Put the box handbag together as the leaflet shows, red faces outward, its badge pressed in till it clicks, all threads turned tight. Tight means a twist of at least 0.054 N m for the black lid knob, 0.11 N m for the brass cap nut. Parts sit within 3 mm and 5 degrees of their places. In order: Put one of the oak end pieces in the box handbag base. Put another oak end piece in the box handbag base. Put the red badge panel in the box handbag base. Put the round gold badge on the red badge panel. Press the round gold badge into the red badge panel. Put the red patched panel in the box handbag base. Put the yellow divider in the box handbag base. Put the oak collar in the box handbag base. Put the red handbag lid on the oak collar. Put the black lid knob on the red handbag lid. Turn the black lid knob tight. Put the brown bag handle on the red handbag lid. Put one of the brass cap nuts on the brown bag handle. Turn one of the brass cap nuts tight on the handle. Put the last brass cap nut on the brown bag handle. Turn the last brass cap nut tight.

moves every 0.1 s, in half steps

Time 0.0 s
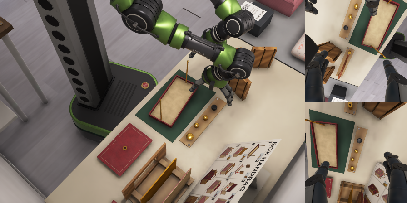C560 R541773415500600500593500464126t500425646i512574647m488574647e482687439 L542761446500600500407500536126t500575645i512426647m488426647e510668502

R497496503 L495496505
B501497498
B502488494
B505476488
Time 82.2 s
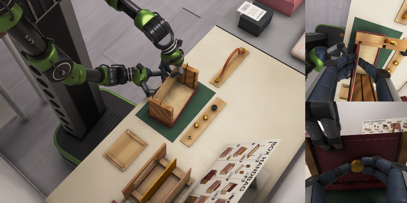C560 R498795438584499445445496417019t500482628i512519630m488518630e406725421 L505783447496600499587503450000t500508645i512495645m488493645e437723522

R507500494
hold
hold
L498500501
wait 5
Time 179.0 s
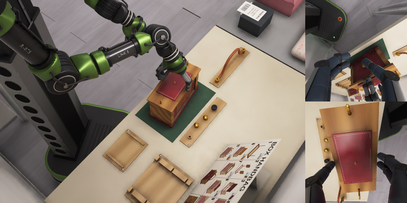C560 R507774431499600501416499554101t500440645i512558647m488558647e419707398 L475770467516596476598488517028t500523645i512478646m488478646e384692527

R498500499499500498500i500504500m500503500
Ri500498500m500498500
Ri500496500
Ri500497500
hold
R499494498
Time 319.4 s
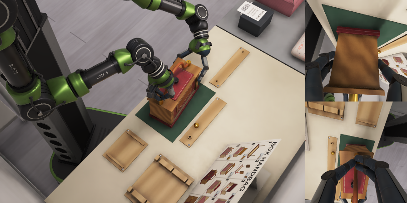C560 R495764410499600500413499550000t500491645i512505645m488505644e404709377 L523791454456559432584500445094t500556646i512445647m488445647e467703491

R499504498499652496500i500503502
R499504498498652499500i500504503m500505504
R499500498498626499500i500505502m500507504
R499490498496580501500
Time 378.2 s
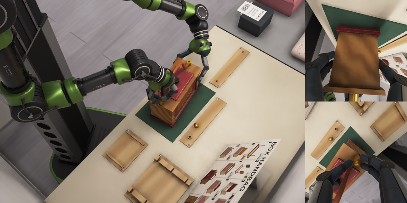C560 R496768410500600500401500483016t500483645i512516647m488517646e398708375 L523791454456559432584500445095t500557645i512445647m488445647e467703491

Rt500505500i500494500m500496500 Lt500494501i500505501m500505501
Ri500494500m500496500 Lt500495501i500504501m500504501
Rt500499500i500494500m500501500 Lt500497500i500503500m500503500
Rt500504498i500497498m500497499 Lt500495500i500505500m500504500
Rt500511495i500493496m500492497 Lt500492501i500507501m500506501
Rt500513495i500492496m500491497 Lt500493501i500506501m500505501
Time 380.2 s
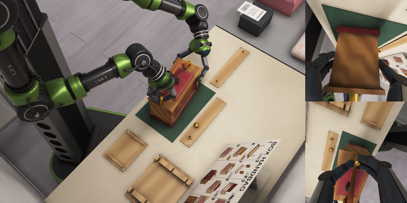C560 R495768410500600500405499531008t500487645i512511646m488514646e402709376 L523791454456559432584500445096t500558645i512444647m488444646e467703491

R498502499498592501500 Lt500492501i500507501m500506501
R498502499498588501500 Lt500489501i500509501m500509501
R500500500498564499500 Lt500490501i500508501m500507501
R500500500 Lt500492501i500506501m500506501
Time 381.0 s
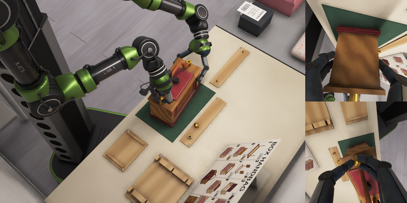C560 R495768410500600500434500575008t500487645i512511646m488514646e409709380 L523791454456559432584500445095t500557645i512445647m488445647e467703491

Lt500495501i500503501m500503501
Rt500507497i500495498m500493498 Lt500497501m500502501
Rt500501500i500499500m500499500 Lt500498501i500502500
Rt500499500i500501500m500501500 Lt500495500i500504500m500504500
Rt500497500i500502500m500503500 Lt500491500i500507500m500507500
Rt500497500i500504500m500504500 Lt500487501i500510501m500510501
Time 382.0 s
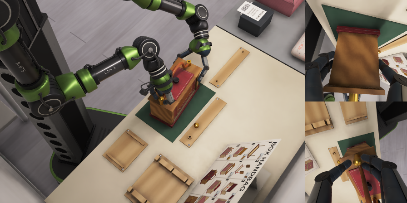C560 R495768410500600500435500576023t500480645i512521647m488520647e409709380 L523791454456559432584500445095t500557645i512444647m488445647e467703491

Rt500499501
R498498499500496500500i500499500 Lt500494501i500505500m500505500
R498498499500490500500t500499500 Lt500494501i500504500m500504500
R498496499500470500500 Lt500496501i500503500m500503500
R498498501500438500500 Lm500502500
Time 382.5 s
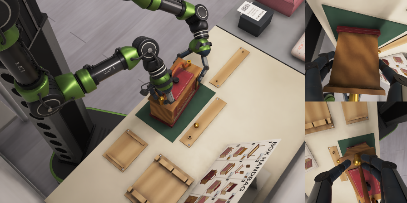C560 R495768410500600500430500572024t500479645i512520647m488520647e408709379 L523791454456559432584500445096t500557645i512444646m488445646e467703491

R498498501500410500500 Lt500498500i500502500
R498498501502394499500
R498498501501388498500
R500498500501386498500 Lm500502501
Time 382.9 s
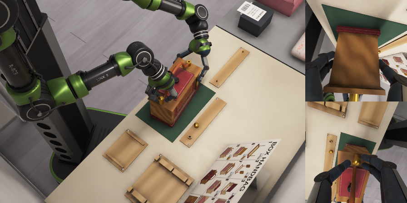C560 R495768410498600500403499525024t500479645i512520647m488520647e401709376 L523791454456559432584500445096t500558645i512444646m488444646e466703491

R502498499501406496500
R502498499501440496500 Lt500498501
Lm500502500
Lt500497501
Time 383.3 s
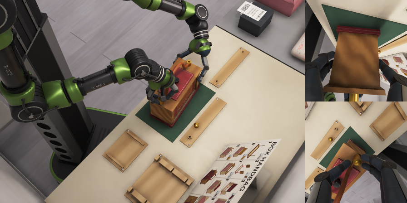C560 R496768410500600500401500484024t500479645i512520647m488520647e398708375 L523791454456559432584500445097t500558645i512444646m488444647e467703491

Lt500493501i500505501m500505500
Lt500490501i500508501m500507501
Lm500507501
hold
Lt500493501i500507501
Li500506501m500506501
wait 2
Rt500504500i500495500m500495500 Lt500490500i500508500m500508500
Lt500489500i500509500m500509500
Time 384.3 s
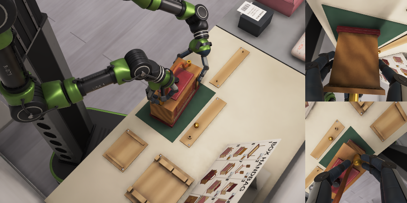C560 R495768410500600500401500483022t500480645i512519647m488519647e398708375 L523791454456559432584500445095t500556646i512445647m488445647e467703491

Rt500504500i500495500m500495500 Li500509501
Rt500504500i500495500m500495500 Lt500492501i500507501m500507501
Rt500504500i500495500m500495500 Lt500494501i500505501m500505501
Rt500504500i500495500m500500499 Lt500496501i500504501m500504501
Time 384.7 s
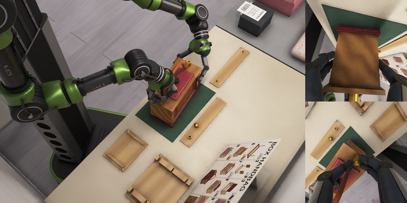C560 R495768410500600500401500483013t500484645i512514647m488515647e398708375 L523791454456559432584500445095t500556645i512445647m488445647e467703491

Rt500502499i500497499m500496499 Lt500497500i500503500m500503500
Rt500509496i500493496m500491496 Lt500496500i500504500
Rt500511495i500491496m500489496 Lt500493501i500506501m500505501
Li500505501m500505501
Rm500489496 Lt500495501i500504501m500504501
Rt500510496i500491497 Lm500504500
Rt500511496 Lt500493500i500507500m500506500
Lt500491501i500508501m500507501
Rt500511495i500491496m500488496 Lm500507501
Rt500512495 Lt500493501i500506501m500505501
R498498499500504500500i500490496 Lt500495500i500505500m500504500
R498500499500528500500m500487495 Lm500505500
R496500499501556502500t500513495 Lt500494500i500506500
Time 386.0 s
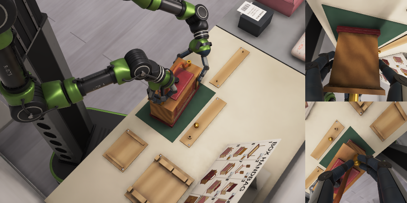C560 R495768410500600500401500487009t500487644i512511646m488514647e398708375 L523791454456559432584500445095t500557645i512445647m488445647e467703491

R496500499501578502500i500490496 Lt500494501i500505500m500504500
R498500499500588500500t500514494 Lt500496501i500503500m500503500
R498500499498590499500t500515493i500489495m500486494 Lt500497501
R498500499498592499500 Li500502501m500502501
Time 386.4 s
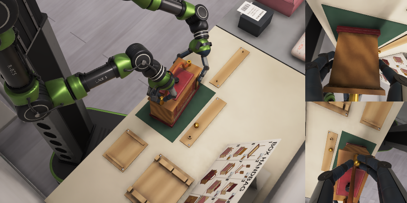C560 R495768410499600501405499531008t500486645i512511646m488513647e402709376 L523791454456559432584500445096t500557645i512444646m488444646e467703491

R498500499498592501500 Lt500498501
R498500499500588500500 Lm500502500
R498500499500562500500 Lt500494500i500505500m500505500
Lt500490500i500508500m500508500
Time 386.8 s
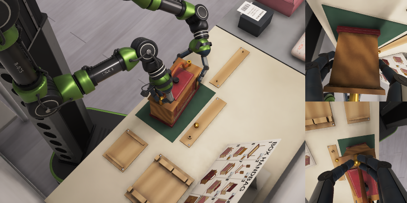C560 R495768410500600500430499572008t500487644i512511646m488513647e408709379 L523791454456559432584500445096t500557646i512444647m488445647e467703491

R498500499498514501500 Lt500485501i500512501m500511501
Lt500488501i500509501m500509501
Lt500492501i500507501m500506501
Lt500494501i500505501m500505501
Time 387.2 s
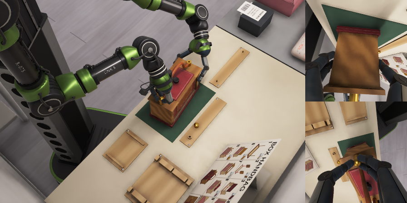C560 R495768410500600500435500576008t500487644i512511646m488513647e409709380 L523791454456559432584500445094t500556645i512445647m488445647e467703491

Rt500507497i500495498m500493497 Lt500496500i500503500m500503500
Rt500501500i500499500m500499500 Lt500497500
R498500501t500499500i500501500m500501500 Lt500495500i500504500m500504500
Rt500498500i500503500m500502500 Lt500495501
Rt500497500i500504500m500503500 Lt500496501i500503501m500502501
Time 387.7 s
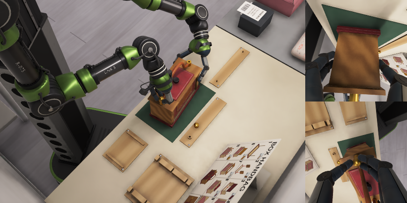C560 R495768410499600500435500576014t500484645i512514646m488516647e409709380 L523791454456559432584500445096t500557645i512445647m488445647e467703491

Rt500495500i500507500m500505500 Lt500497501
Rt500495500i500507500 Lt500498500i500502500m500502500
Rt500497500i500504500 Lt500495500i500505500m500504500
Rm500501500 Lt500491501i500507501m500507501
Rt500500501 Lt500490501i500508501m500507501
R498498499502496499500 Lt500493501i500506501m500505501
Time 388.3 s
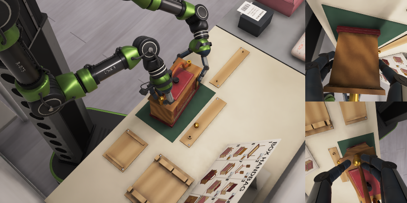C560 R495768410499600500435500576024t500479645i512520646m488520647e409709380 L523791454456559432584500445095t500556645i512445647m488445647e467703491

R498496499502490499500 Lt500495501i500504500m500504500
R498496499500470500500 Lt500496501
R498498501500438500500
R498498501500410500500 Lt500495501
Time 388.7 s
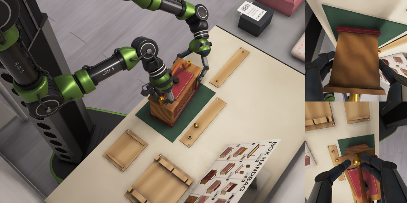C560 R495768410499600500424499565024t500479646i512520646m488520647e407709379 L523791454456559432584500445096t500557645i512445647m488445647e467703491

R498498501502394499500 Lt500494501
R498498501501388498500 Li500505501
R500498500501386498500
R500498500501406496500 Lt500493501m500505501
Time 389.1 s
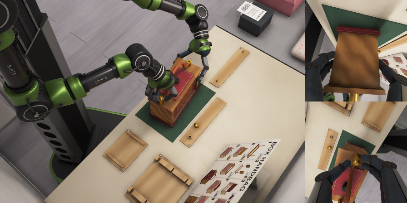C560 R495768411498600500401498517024t500479646i512520646m488520647e400708376 L523791454456559432584500446095t500557646i512444647m488445647e467703491

R502498499501440496500 Li500506501m500506501
Lt500492501i500507501
Lt500491501i500508501m500508501
Lt500490500i500509500
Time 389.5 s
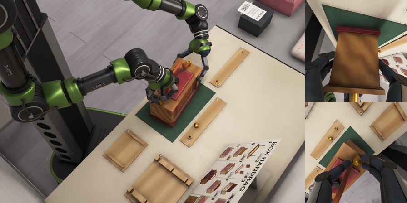C560 R495768411500600500401500483024t500479646i512520646m488520647e398708375 L523791454456559432584500445095t500557646i512445647m488445647e467703491

Lt500489500
hold
R498498499 Lt500492501i500507501m500507501
Lt500494501i500505501m500505500
Lt500496501i500504501m500504500
Lt500496500m500503500
hold
Lt500494500i500505500m500504500
Lt500495501
Lt500496501i500504500m500503500
Rt500506500i500496501m500494500 Lt500497501i500502501
Lt500498500i500502500m500502500
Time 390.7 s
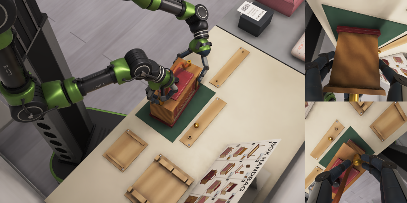C560 R495768410500600500401500483022t500480646i512519647m488519647e398708375 L523791454456559432584500445096t500557645i512444647m488445646e467703491

Rt500506500i500495500m500494500
Rt500506500i500494500m500494500 Lt500495501i500504501m500503501
Rt500501499i500494499m500499499 Lt500496501i500504501
Rt500500499i500497499m500499499 Li500503501
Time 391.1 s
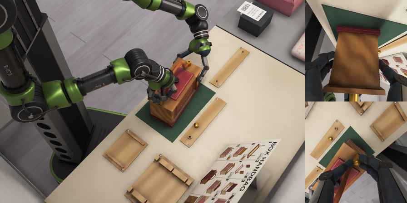C560 R495768411500600500401500483012t500485646i512514647m488515647e398708375 L523791454456559432584500445096t500557645i512444647m488444647e467703491

Rt500508497i500495498m500493498 Lt500495500i500504500m500504500
Rt500514495i500492497m500489497 Lt500492500i500507500m500507500
Rt500515494i500491496m500489496 Lt500489501i500509501m500508501
Lt500491501i500507501m500507501
Rt500513495 Lt500494501i500505501m500505501
Lt500496501i500504500m500504500
Lt500497501i500503500m500503500
Li500504500
R498500499500504500500 Lt500494501i500505501m500504501
R498500499500528500500 Lt500493501i500506501m500505501
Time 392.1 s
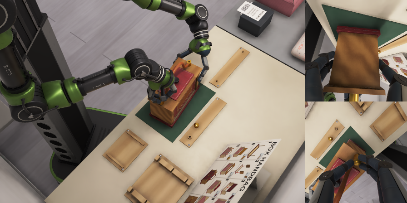C560 R495768411500600500401500484009t500487645i512513646m488513647e398708375 L523791454456559432584500445095t500557646i512444647m488445647e467703491

R495502497500556500500 Lt500492501m500506501
R495502497500578500500 Lt500490500i500508500m500508500
R497502497500586500500i500491497m500489496 Lt500489500i500509500m500509500
R498500499500590500500t500515493i500491497m500487495
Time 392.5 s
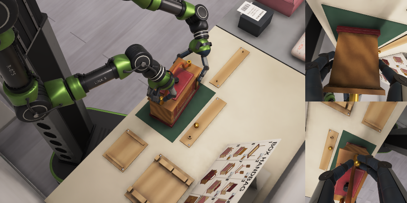C560 R495768410499600500402499519008t500487645i512511646m488514647e400708376 L523791454456559432584500445094t500556645i512445647m488445647e467703491

R498500499499592498500t500517492m500485494 Lt500492501i500507501m500506501
R498500499498592499500t500518492i500492497m500484494 Lt500494501i500505501m500505501
R498500501498588499500i500493497m500483493 Lt500496501i500504501m500504501
R501498502498564501500i500495498m500482493 Lt500497500i500503500m500503500
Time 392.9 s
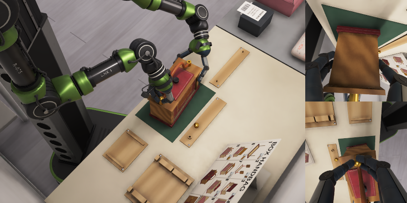C560 R495768410500600500427500568006t500488645i512507644m488516647e406709378 L523791454456559432584500445095t500557645i512444647m488445647e467703491

R501498502500536500500
Rt500516493i500498499m500480492 Lt500495501i500505501m500504501
Li500504501m500504501
Lt500496501i500503501m500503501
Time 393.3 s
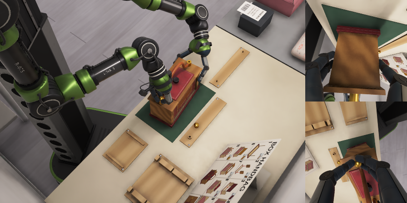C560 R495768409500600500434500575006t500489645i512506644m488517648e408709380 L523791454456559432584500445096t500557645i512444647m488444647e467703491

Rt500515493m500478491 Lt500495500i500504500m500504500
Rt500508497i500499500m500489496 Lt500498500i500502500m500502500
Rt500501500i500501500m500499500 Lt500501500i500501500m500501500
Rt500498500i500502500m500501500 Lt500501500i500498500m500498500
Rt500497500i500503500m500502500 Lt500503500i500497500m500497500
Rt500497499i500504500m500503499 Lt500504500i500496500m500496500
Rt500494500i500510501m500505499 Lt500508500i500492500m500492500
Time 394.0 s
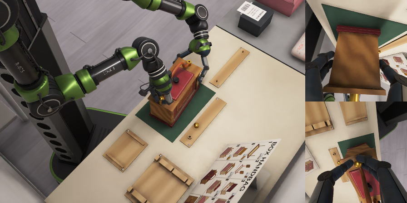C560 R495768409500600500435500576011t500485645i512508644m488520648e409709380 L523791453456559432584500445102t500560645i512442647m488442647e467703491

Rt500494500i500513502m500503499 Lt500509500i500491500m500491500
Ri500513502m500500499 Lm500493500
Ri500510502m500498500
Ri500502501m500498500 L498498501i500499500
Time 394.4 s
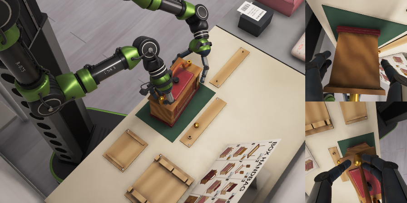C560 R495768410500600500435500576025t500480645i512522646m488522647e409709380 L523791454456559432584500445120t500569645i512433647m488432647e467703491

Ri500498500
hold
hold
R498498501 L500498500
R498488501 L504492505
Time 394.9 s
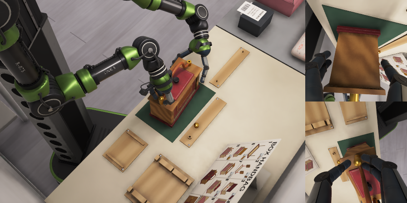C560 R495768410500600500434500576024t500479645i512521647m488521647e409709380 L523791454456559432584500445120t500569645i512432647m488432647e467703491

R498470499 L508484514
R500446492500498500500 L513476523
R500422477500494500500 L517472531
R506402461500490500500 L520476540501498498500
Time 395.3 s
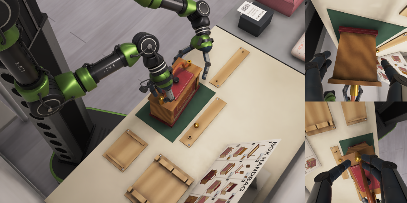C560 R495761409500600500434500575024t500479645i512521647m488521647e408709380 L525788457456559432584500446120t500569645i512432647m488432647e467703492

R509390443500486500500 L518488551503494495500
R514384432500484500500 L515502552504490493500
R519384426500480500500 L511510547504488493500
R530396421498472501500 L505512534502490493500
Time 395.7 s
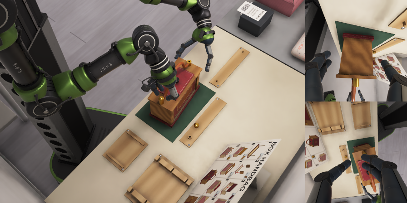C560 R498743399500600501427499569024t500479645i512521646m488521647e408709379 L528788465461561431586498449120t500569645i512432647m488432647e467703495

R548416418498462501500 L502508520
R561462429498458499500
R570524453499458498500
R567578481499462498500
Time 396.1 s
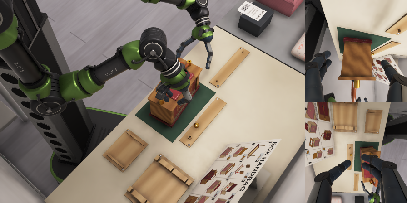C560 R507735388499600500414499551024t500479645i512521646m488520647e413709380 L529789468464562430587496452120t500569645i512432647m488432647e467703496

R561610504499468498500
R551624519499474498500
R543630527499480498500
R540632532501482498500
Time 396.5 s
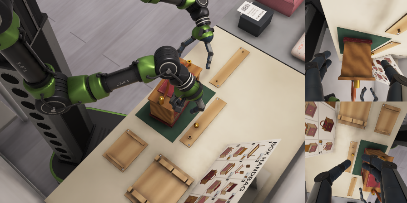C560 R517753389499600500407499537024t500479645i512520646m488520647e416708381 L529789468464562430587496452120t500569645i512432647m488432647e467703496

R537632535501484498500
R535634538501486498500
R534634538501486498500
R530634539502488499500
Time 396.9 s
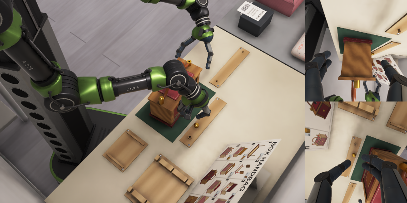C560 R524775395499600500404499528024t500479645i512520646m488520647e423708382 L529789468464562430587496452120t500569645i512432647m488432647e467703496

R530630539502488499500
R525618537499490498500
R521600531499490498500
R513572523
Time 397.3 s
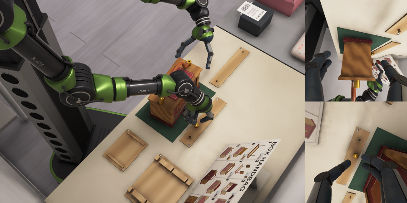C560 R529795401499600499403499523024t500479645i512520646m488520647e434705386 L529789468464562430587497452120t500569645i512432647m488432647e467703496

hold
R500516506
hold
hold
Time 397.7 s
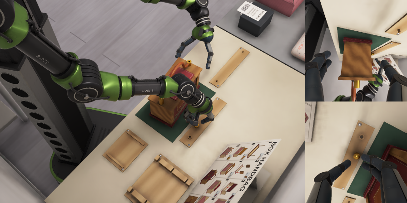C560 R530800402500600500402500521024t500479645i512520646m488520647e438703387 L529789468464562430587496452120t500569645i512432647m488432647e467703496

hold
hold
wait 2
R498512499502500499500
R497524497
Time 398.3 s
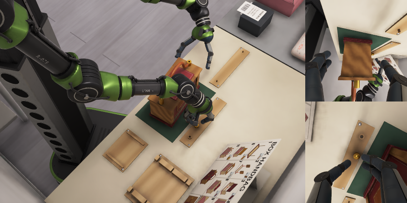C560 R530800402500600500402500521024t500479645i512520646m488520647e439703387 L529789468464562430587496452120t500569645i512432647m488432647e467703496

R497532497
R498534499
R499532498
R498530499
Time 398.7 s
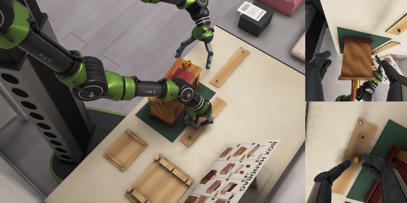C560 R530806402500600500402500521024t500479645i512520646m488520647e443702388 L529789468464562430587496452120t500569645i512432647m488432647e467703496

R496520499
hold
hold
R498500499
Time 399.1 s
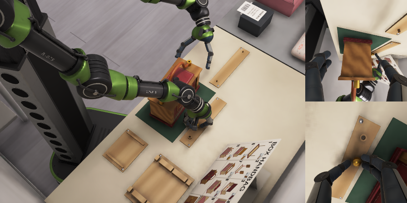C560 R530809402500600500402500521024t500479645i512520646m488520647e445700389 L529789468464562430587496452120t500569645i512432647m488432647e467703496

hold
Rt500499501
hold
Rt500504501i500496501m500495500
Rt500504500i500496500
Rt500505500i500495500m500494500
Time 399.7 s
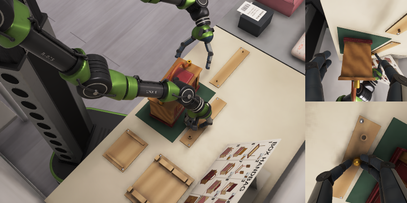C560 R530808402500600500402500521019t500481646i512518647m488517647e446700389 L529789468464562430587496452120t500569645i512432647m488432647e467703496

Rt500506500i500494500m500494500
Ri500495500m500494500
Rt500501500i500494500m500497500
Rt500504498i500498498m500497498
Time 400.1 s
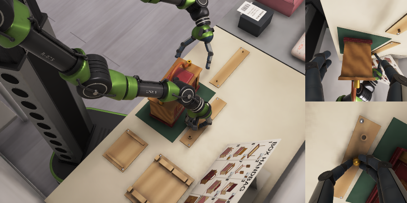C560 R530808402500600500402500521012t500484646i512514647m488513647e446700389 L529789468464562430587496452120t500569645i512432647m488432647e467703496

Rt500507497i500496498m500495498
Rt500511496i500495497m500494497
Rt500509497i500494498
hold
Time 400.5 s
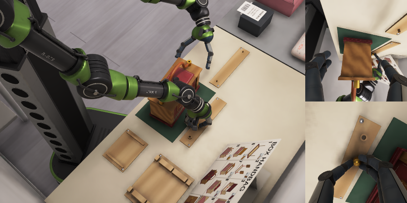C560 R530809402500600500402500521010t500486645i512514646m488513646e446700389 L529789468464562430587496452120t500569645i512432647m488432647e467703496

Rt500508497i500493498m500493498
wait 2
R498486499 L498492486501504502500
R498468499 L497484474500508506500
R504440501 L496478464498512507500
